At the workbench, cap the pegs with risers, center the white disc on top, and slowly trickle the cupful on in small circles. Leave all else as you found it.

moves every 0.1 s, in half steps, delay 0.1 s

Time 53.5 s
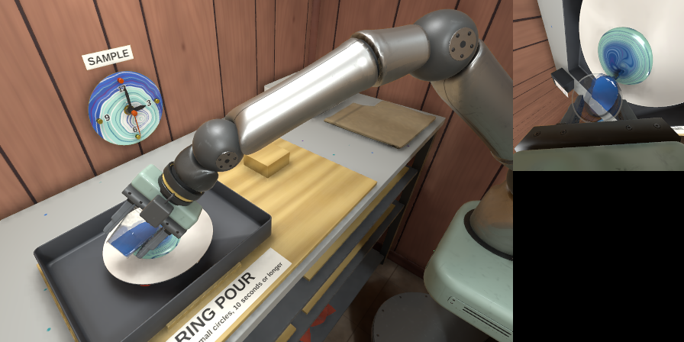C537 R444596329428566479569569477055e569531367

R508500517
R504498518498500502500
R498498519498500502500
R492500518498502500500
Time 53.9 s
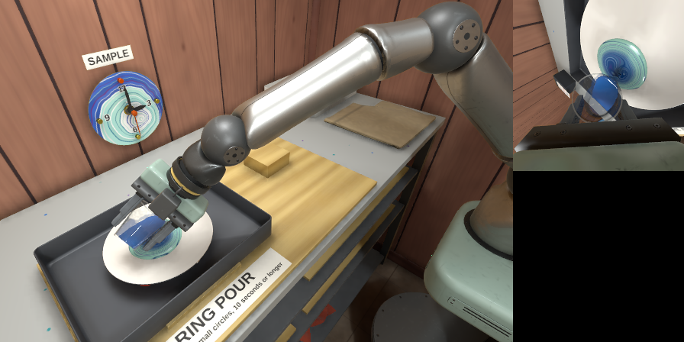C537 R445595333427565479568569475055e571529370

R487502515498502500500
R484500510498500502497
R480498504498500502500
R481500498498502500500
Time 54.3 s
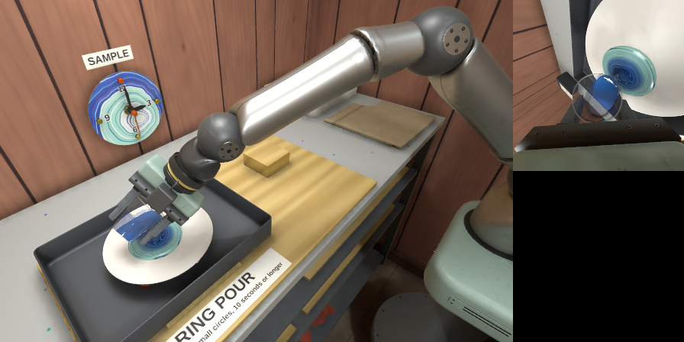C537 R442595335426564479567569474055e569531371

R484500491498502500500
R487498487498500502500
R490500484498500502500
R496500482498502502500
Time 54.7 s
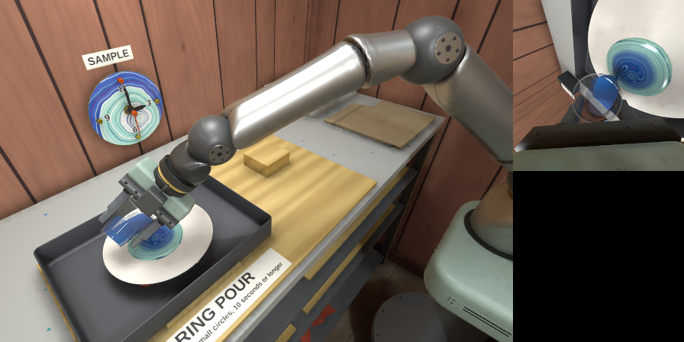C537 R439596333425563479566570472055e566534369

R502498481
R507498486498502500500
R513498487496502501500
R517498492
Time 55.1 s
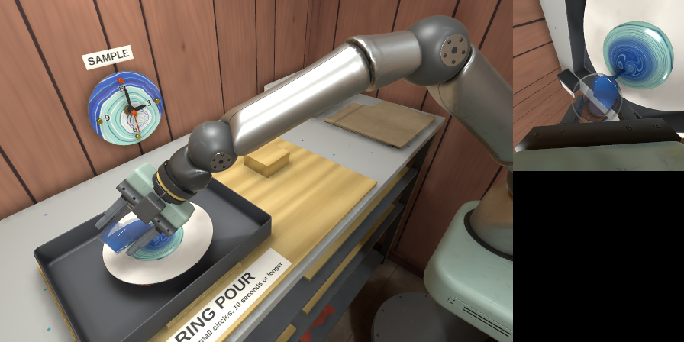C537 R440595329424562479565570470055e568533366

R518498498498500502500
R519500502498500502500
R518500508
R513498513498502500500
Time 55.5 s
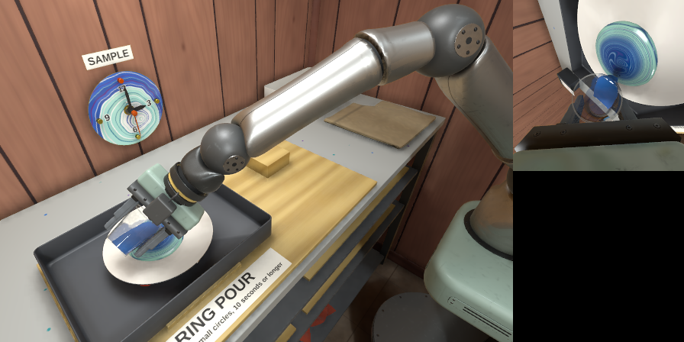C537 R444595329423560478564570469055e571529367

R508500519
R502500518498500502500
R498498519498500502500
R492498518498502500500
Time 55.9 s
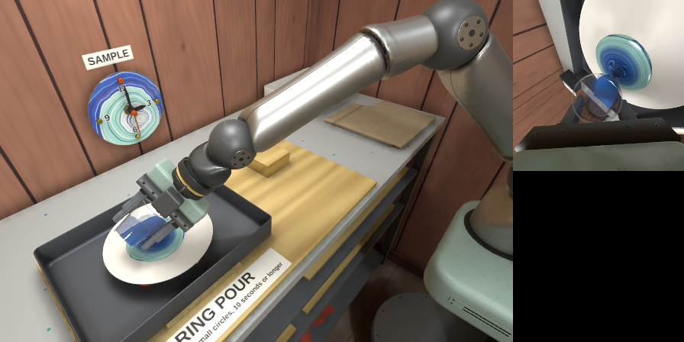C537 R445595333423559478563571468055e572528369

R487500515498502500500
R484500510498500502500
R482500504497500503500
R481500498
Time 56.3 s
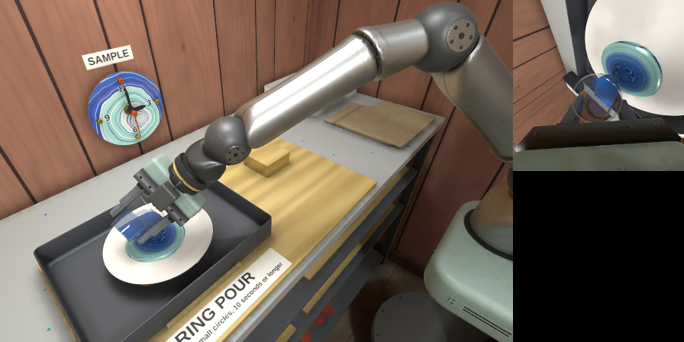C537 R442595336422558477562571466055e570531372

R482498492498502502500
R487498487498502502500
R490498484497502503500
R497498484497502503500
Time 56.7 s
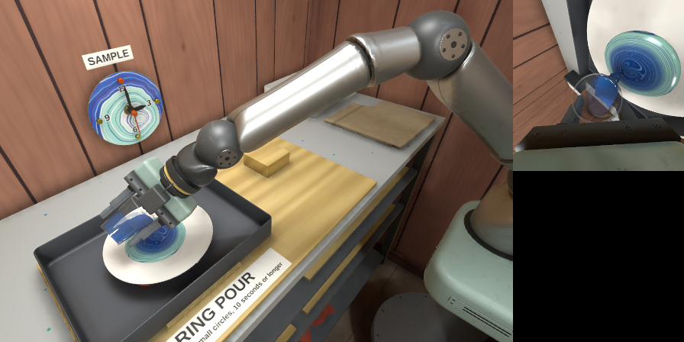C537 R438594333420556477560571464055e568533369

R502498483497502505500
R509496486495502505500
R513498487
R515500493497502503500
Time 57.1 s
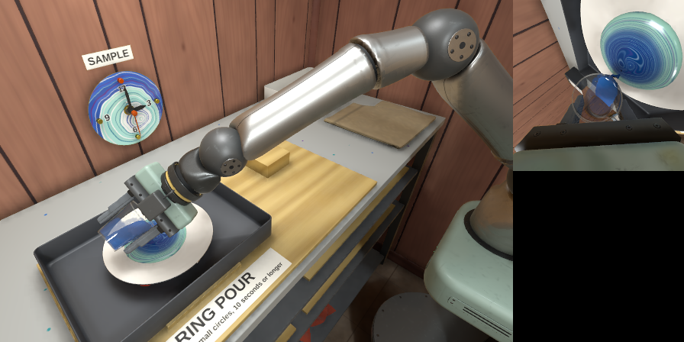C537 R440594330419553477558571461055e569531367

R518500496497502503500
R519498504497502503500
R517498513497502503500
R513498513497502503500
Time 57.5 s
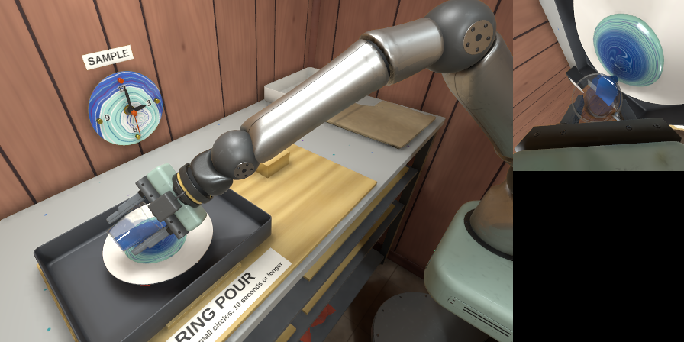C537 R444594331417551477556572458055e573527365

R510498516497502503500
R504498520495502503500
R498498521495500505500
R492498518497500505500
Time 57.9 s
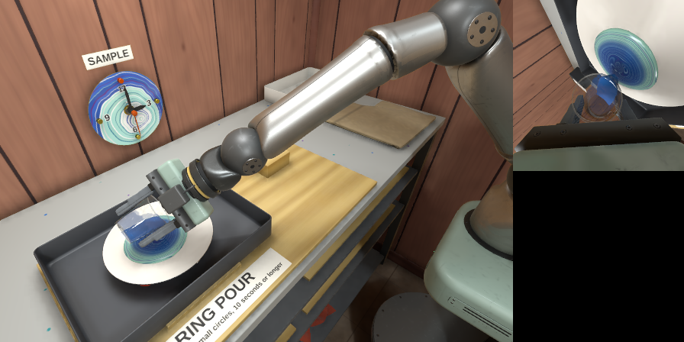C537 R445593334416548476553572455055e574526367

R487498515497502503500
R484498510495502503500
R483500506495502503500
R484500500497502505500
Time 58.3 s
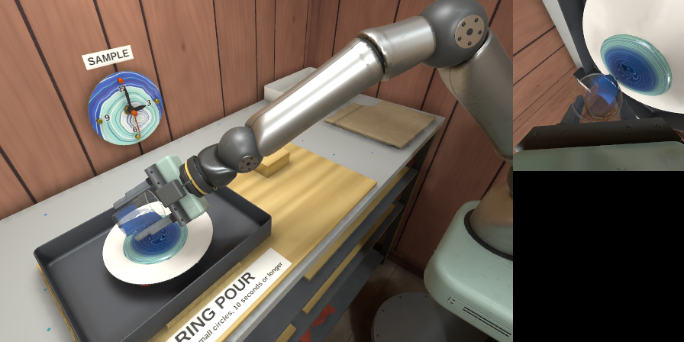C537 R442593337414545476551572452055e573528370

R484498491495502505500
R487496487495500505500
R491498488495500505500
R497498484495502505500
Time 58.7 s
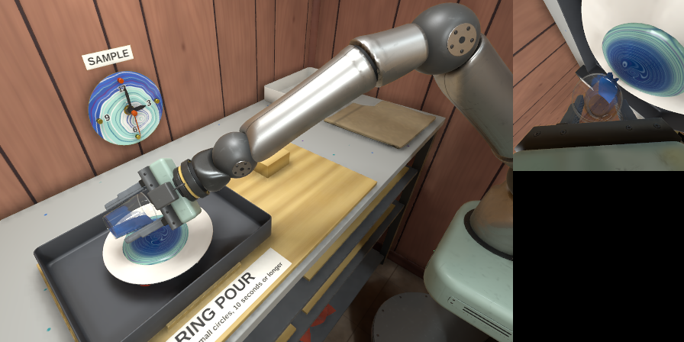C537 R439592335412540475547572449055e570530369

R502498483497502503500
R511496483497502505500
R514496489495502505500
R517496492495500505500
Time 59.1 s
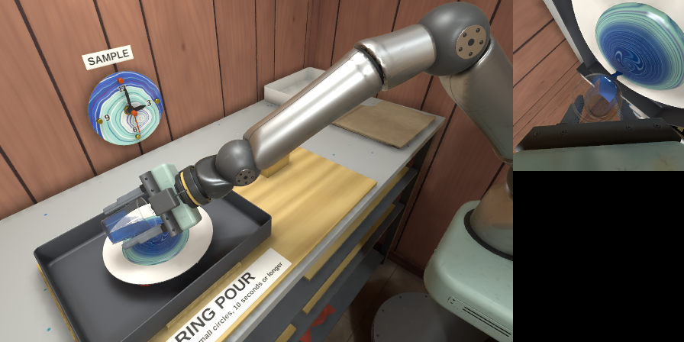C537 R441592331410536475544572446055e571528364

R518496500495502505500
R519496504
R518496506497500503500
R514496517495500505500
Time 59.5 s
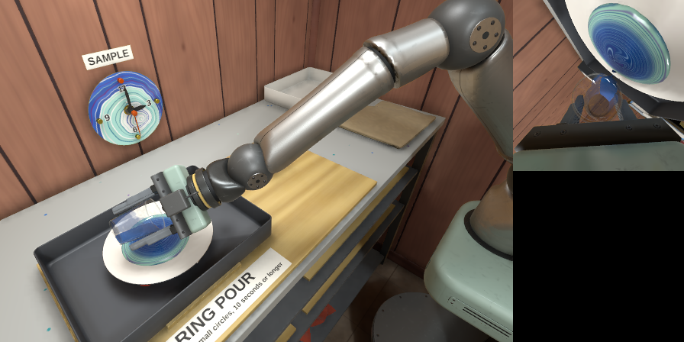C537 R445591332409533474542571443055e574526364

R510496518495500505500
R504496518495502503500
R498496521495502503500
R494496520497500505500
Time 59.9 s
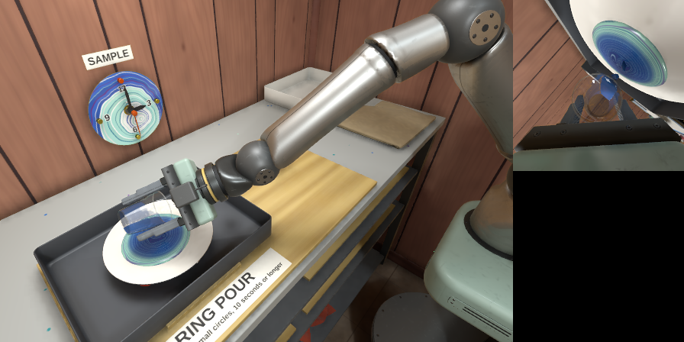C537 R446590336408529474539570440055e575525368

R489498517497500505500
R484496510495500505500
R483496506495502505500
R484496500495502505500
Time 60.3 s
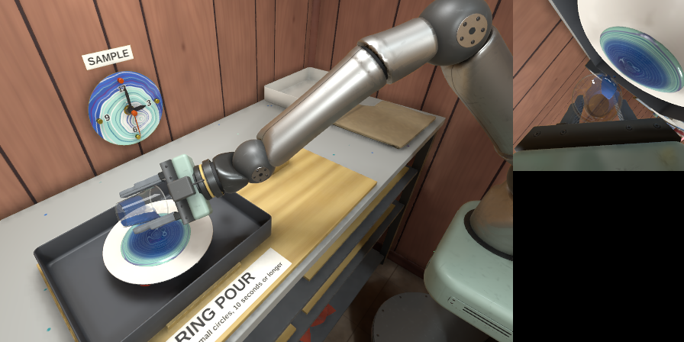C537 R443589339407525473536570438055e573527370

R484496493497500505500
R491498496498500502500
hold
R500500500
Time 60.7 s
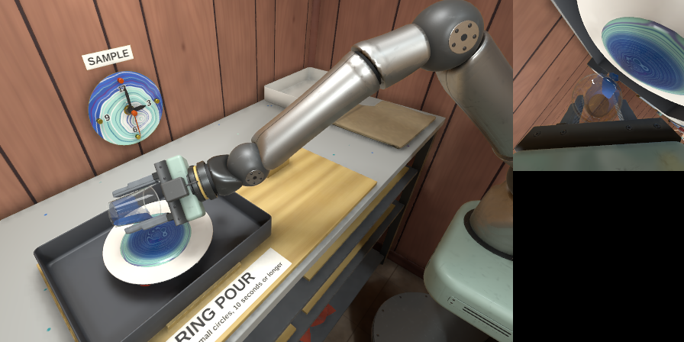C537 R441589338406522473534569437055e571529370

hold
hold
hold
R496498493498500502500
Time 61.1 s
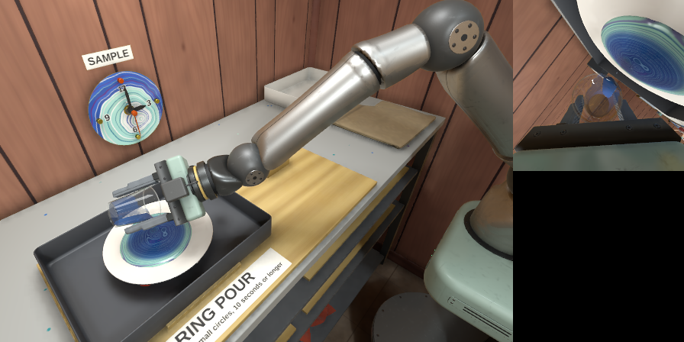C537 R441589338406522473534569437055e571529370

R495498485497500503500
R498498482
R502500483
R508500482
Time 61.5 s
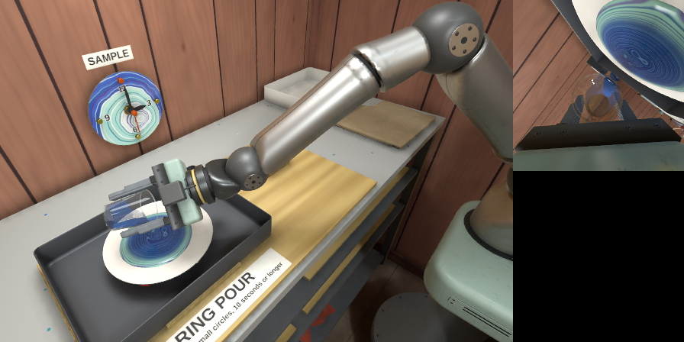C537 R440588335406520473533569436055e571529368

R511500485
R517498492
R520500496
R519500502
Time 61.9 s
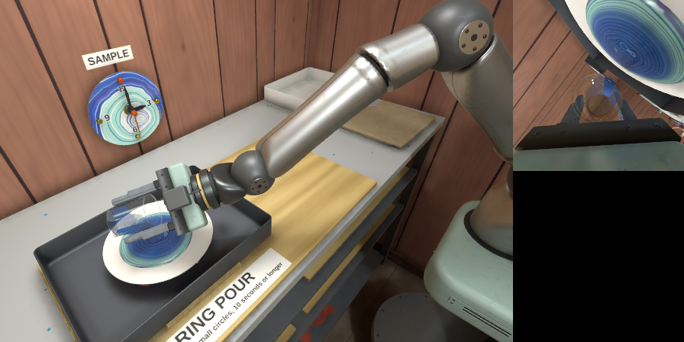C537 R443588333406520473533569435055e572528366

R516502507
R510500506
hold
hold
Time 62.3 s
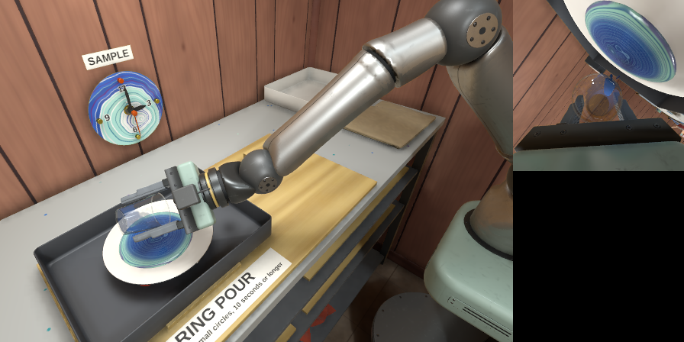C537 R446589334406520473533569436055e574526366

hold
R498502498505498497500
R495504497510496492500
R493508497517494484500
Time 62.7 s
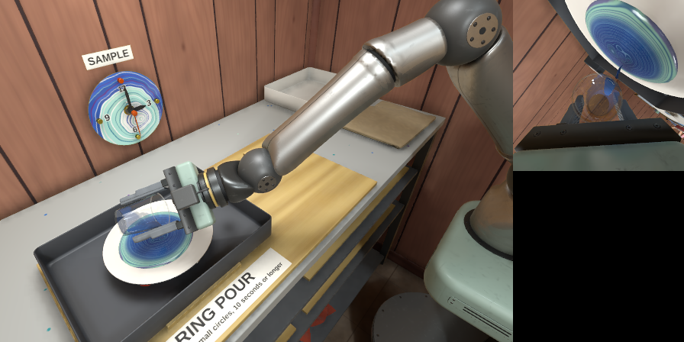C537 R445589333407524473536570439055e574526366

R493510495524492478500
R492510493527490476500
R493512495527490476500
R495512497528490478500
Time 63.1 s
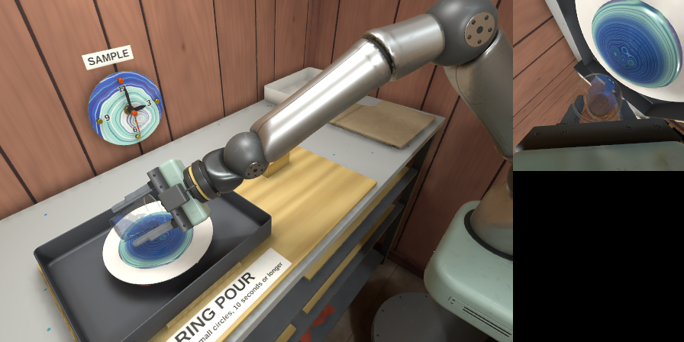C537 R444591332415545473553573456055e573527369

R497510495528488478500
R499508494528486479500
R500506498528484479500
R501504496527482482500
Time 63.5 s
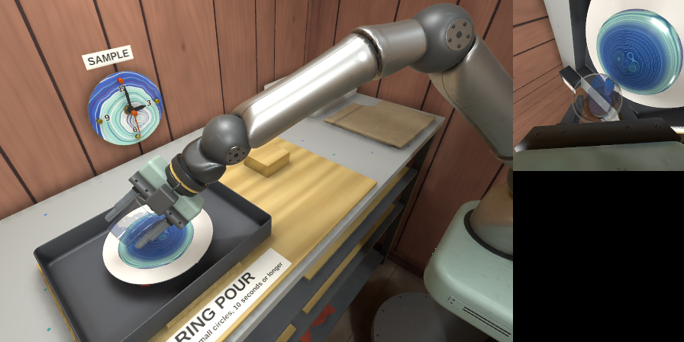C537 R443593331426564477568570478055e569532373

R503506495527482484500
R507504494527480484500
R510502492526476486500
R511502495526476486500
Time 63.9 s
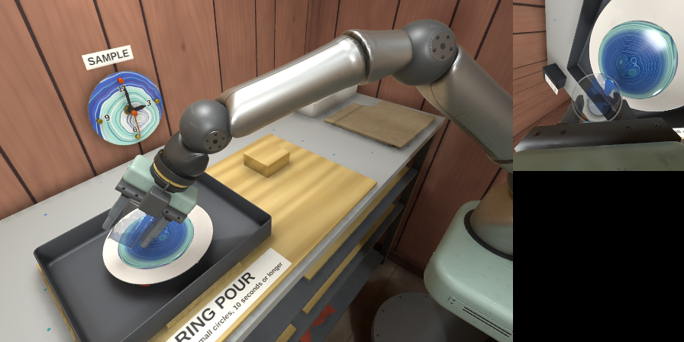C537 R444594330437575480576565500055e566536373

R513500495526476488500
R516498499524478489500
R522492507520482489500
R530488516517490492500
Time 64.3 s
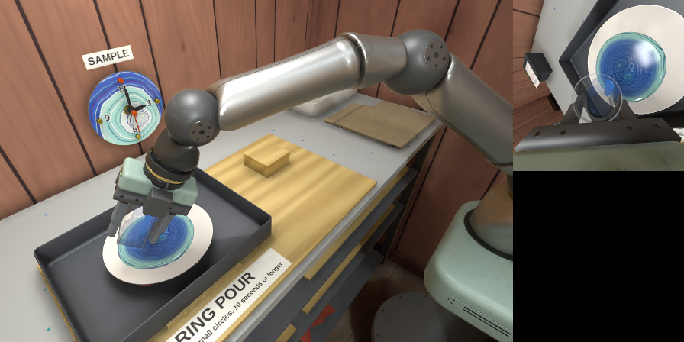C537 R448593330448584486580554527055e563539371

R539486526514498497500
R558484540514502497500
R576484555515504495500
R588490565519504492500
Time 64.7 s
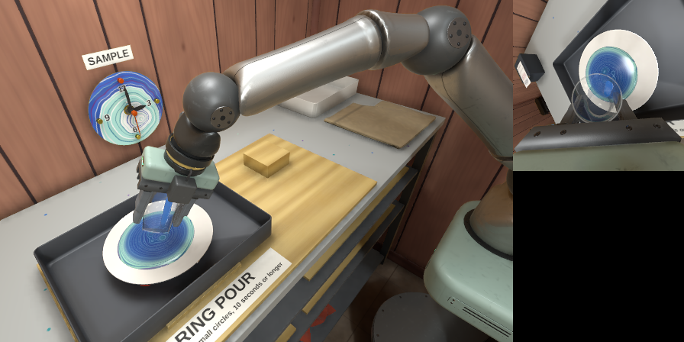C537 R461590339451587495581548533055e573527374

R592500566519504492500
R593508568519504492500
R593514568519504492500
R590520566521504491500
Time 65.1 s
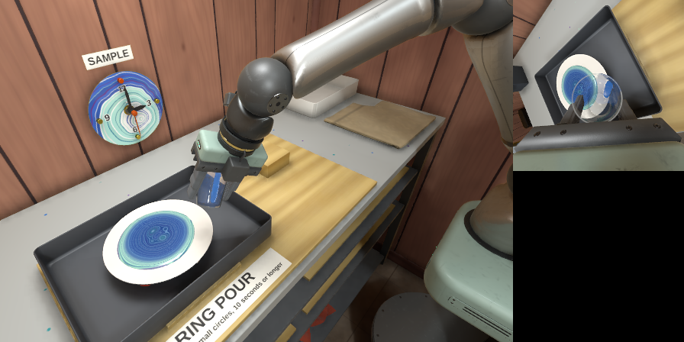C537 R481591353456589509585538537055e590514376

R590520566521502493500
R592522564519502494500
R592522564519504492500
R590522564519504492500
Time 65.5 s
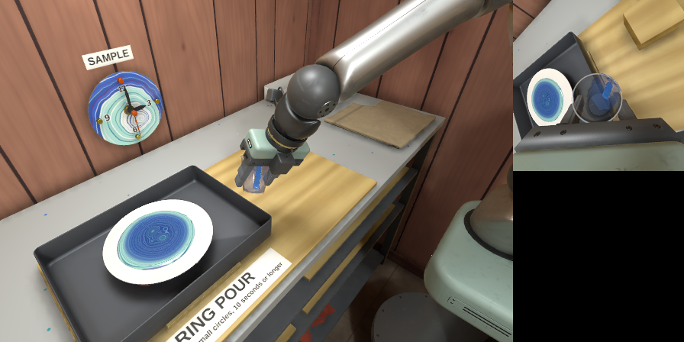C537 R499595366459589522587530540055e601508374

R590522564519504492500
R592520566519504494500
R590520564519504494500
R590520566519504492500
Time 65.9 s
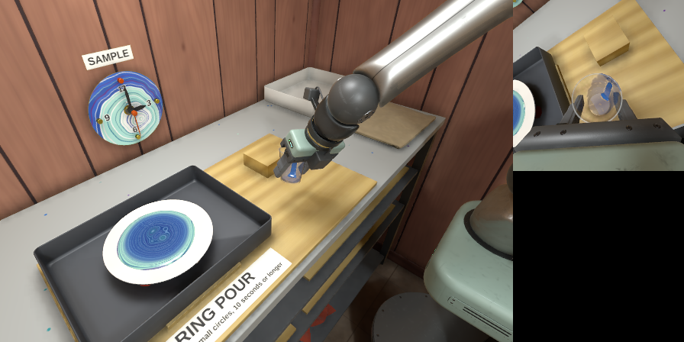C537 R519600380464586536589520541055e615502370

R590520564519504492500
R592520564521504493500
R589520562519504494500
R587520561519504492500
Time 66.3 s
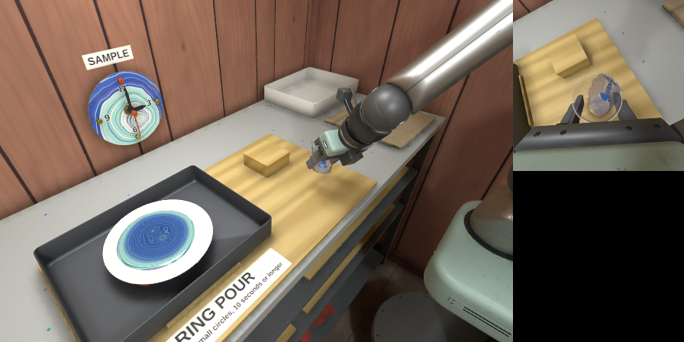C537 R539605395470582549591509541055e626499365

R580520556517502492500
R558530540511502495500
R536538525508502498500
R515538511
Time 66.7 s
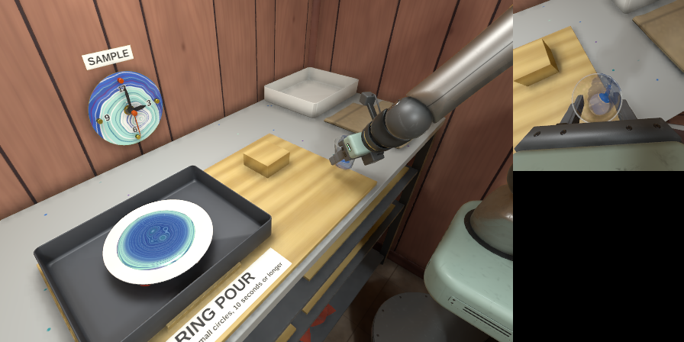C537 R554611405474577558592501540055e631499363

R505528503
R500516500
hold
hold
